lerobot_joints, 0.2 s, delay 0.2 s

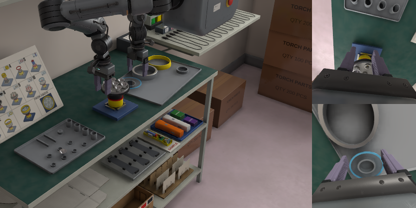R joints 76 26 -125 90 -49 -12 65, 410 -166 66, -1 0 -100, -100 2 1, 84. L joints 79 45 -117 122 -63 -25 72, 312 210 162, 0 0 -100, 100 -1 0, 43. Torso joints 592. Base. Camera -791 1467 1125, 47 -71 -53, -82 -57 4
{"right_j1.pos": 76.0, "right_j2.pos": 25.7, "right_j3.pos": -125.3, "right_j4.pos": 90.1, "right_j5.pos": -48.5, "right_j6.pos": -12.2, "right_j7.pos": 65.2, "right_grip.pos": 89, "left_j1.pos": 79.2, "left_j2.pos": 45.4, "left_j3.pos": -117.5, "left_j4.pos": 122.1, "left_j5.pos": -62.8, "left_j6.pos": -24.6, "left_j7.pos": 72.0, "left_grip.pos": 45, "t1.pos": 591.8, "forward.pos": 0.0, "left.pos": 0.0, "turn_left.pos": 0.0}

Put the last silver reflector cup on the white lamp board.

{"right_j1.pos": 76.0, "right_j2.pos": 25.6, "right_j3.pos": -125.3, "right_j4.pos": 90.1, "right_j5.pos": -48.6, "right_j6.pos": -12.2, "right_j7.pos": 65.2, "right_grip.pos": 89, "left_j1.pos": 78.1, "left_j2.pos": 63.2, "left_j3.pos": -120.2, "left_j4.pos": 121.5, "left_j5.pos": -55.9, "left_j6.pos": -24.9, "left_j7.pos": 51.5, "left_grip.pos": 45, "t1.pos": 591.7, "forward.pos": 0.0, "left.pos": 0.0, "turn_left.pos": 0.0}
